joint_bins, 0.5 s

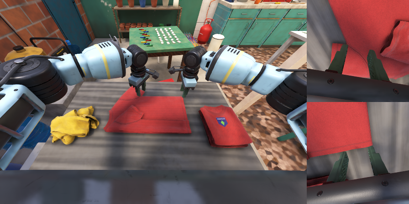R joints 112 28 -89 77 85 -87 -42, 599 -170 80, 0 0 -100, 100 1 0, 40. L joints 117 13 -98 67 92 -83 -67, 602 70 83, 0 1 -100, -85 52 0, 40. Torso joints 390. Base. Head 0 52. Camera 197 0 505, 61 0 -79, 0 -100 0

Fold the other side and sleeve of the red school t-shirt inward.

127 126 128 124 128 128 126 93 127 126 128 124 128 128 125 92 128 143 128 128 128 128
